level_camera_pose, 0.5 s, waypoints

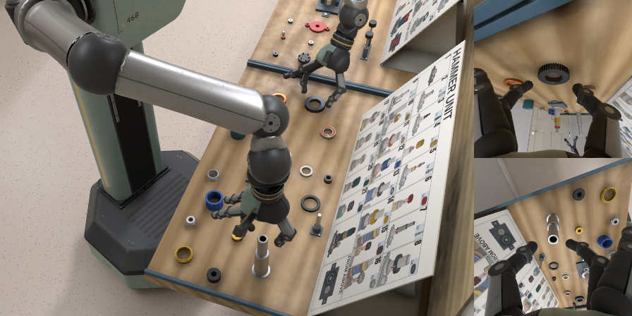R 50 980 591, -1 100 0, -85 -1 53, 46, tips 0 -35 145, 23 102 129, 0 29 147, -23 101 131. L 219 1108 1111, -36 84 -41, 75 -1 -67, 65, tips 0 42 145, 23 -101 130, 0 -41 147, -23 -101 130. Camera 1945, 0 78 62, 100 0 0
R512745398499600500415499553046t500500500i500500500m500500500r500500500 L555777528464584459575499433065t500500500i500500500m500500500r500500500

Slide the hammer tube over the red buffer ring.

R512753397499600500415499553015t500518500i500501500m500486500r500502499 L555777528464584459575499433066i500498498r500498498
